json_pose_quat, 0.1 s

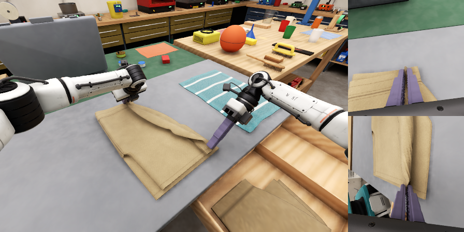R 482 -94 889, -47 52 -71, 47 -53 -71, 4. L 707 298 885, 46 45 -76, 70 -71 0, 7. Base. Head 6 43. Camera 153 8 1323, 73 7 -68, 10 -100 0
{"right": {"position": [0.482, -0.094, 0.889], "rotation": [0.357, -0.863, -0.332, 0.137], "gripper": 0.004}, "left": {"position": [0.707, 0.298, 0.885], "rotation": [0.131, -0.869, -0.355, -0.318], "gripper": 0.007}, "base": [0.000, 0.000, 0.000], "head": [0.098, 0.750]}

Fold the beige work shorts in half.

{"right": {"position": [0.482, -0.094, 0.886], "rotation": [0.357, -0.862, -0.332, 0.136], "gripper": 0.000}, "left": {"position": [0.707, 0.298, 0.883], "rotation": [0.130, -0.870, -0.354, -0.318], "gripper": 0.005}, "head": [0.100, 0.750]}
